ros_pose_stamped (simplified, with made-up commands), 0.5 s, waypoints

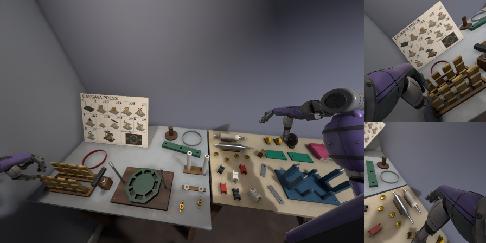R 387 -512 239, 0 0 -100, 100 0 0, 96, tips 15 -12 123, 21 106 124, 4 106 125, -13 107 122. L 535 465 131, 0 -1 -100, -91 41 0, 15, tips 15 -32 124, 23 -61 125, 6 -62 125, -10 -40 66. Base. Camera 139 -24 606, 73 -22 -65, -29 -96 0
right_pose: {position: {x: 0.3872, y: -0.5118, z: 0.2392}, orientation: {x: 0.707, y: 0.707, z: 0.000, w: 0.000}}
right_gripper: {position: 0.0960}
right_thumb: {thumb_x: 0.0149, thumb_y: -0.0120, thumb_z: 0.1231}
right_index: {index_x: 0.0211, index_y: 0.1056, index_z: 0.1242}
right_middle: {middle_x: 0.0039, middle_y: 0.1063, middle_z: 0.1253}
right_ring: {ring_x: -0.0126, ring_y: 0.1067, ring_z: 0.1216}
left_pose: {position: {x: 0.5354, y: 0.4650, z: 0.1314}, orientation: {x: 0.544, y: -0.839, z: 0.003, w: 0.001}}
left_gripper: {position: 0.0149}
left_thumb: {thumb_x: 0.0152, thumb_y: -0.0319, thumb_z: 0.1237}
left_index: {index_x: 0.0234, index_y: -0.0614, index_z: 0.1253}
left_middle: {middle_x: 0.0058, middle_y: -0.0623, middle_z: 0.1250}
left_ring: {ring_x: -0.0101, ring_y: -0.0401, ring_z: 0.0658}
base: {forward: 0.0000, left: 0.0000, turn_left: 0.000}

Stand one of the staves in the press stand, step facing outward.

right_pose: {position: {x: 0.3870, y: -0.5120, z: 0.2390}, orientation: {x: 0.707, y: 0.707, z: 0.000, w: 0.000}}
left_pose: {position: {x: 0.5367, y: 0.4704, z: 0.1252}, orientation: {x: 0.545, y: -0.838, z: 0.000, w: -0.001}}
left_gripper: {position: 0.0174}
left_thumb: {thumb_x: 0.0151, thumb_y: -0.0299, thumb_z: 0.1246}
left_index: {index_x: 0.0238, index_y: -0.0626, index_z: 0.1257}
left_middle: {middle_x: 0.0058, middle_y: -0.0633, middle_z: 0.1255}
left_ring: {ring_x: -0.0101, ring_y: -0.0397, ring_z: 0.0660}
base: {forward: -0.0001, left: 0.0002, turn_left: 0.000}
